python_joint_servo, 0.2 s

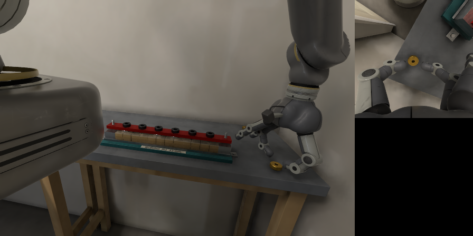R joints 41 42 1 103 -8 41 -101, 479 -348 28, 2 3 -100, 68 73 3, 33, tips 0 -29 158, 30 125 157, 0 27 160, -30 125 157. Torso joints 816. Base. Camera 15 -262 268, 85 41 -33, 45 -89 5
arm.servo_j([0.719, 0.729, 0.011, 1.804, -0.136, 0.707, -1.755])
arm.gripper.move(0.033)
arm.move_thumb(0.000, -0.029, 0.158)
arm.move_index(0.030, 0.125, 0.157)
arm.move_middle(0.000, 0.027, 0.160)
arm.move_ring(-0.030, 0.125, 0.157)
torso.move(0.816)
base.move(0.000, 0.000, 0.000)

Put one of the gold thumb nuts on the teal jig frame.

arm.servo_j([0.720, 0.745, 0.012, 1.802, -0.132, 0.691, -1.751])
arm.move_thumb(0.000, -0.030, 0.158)
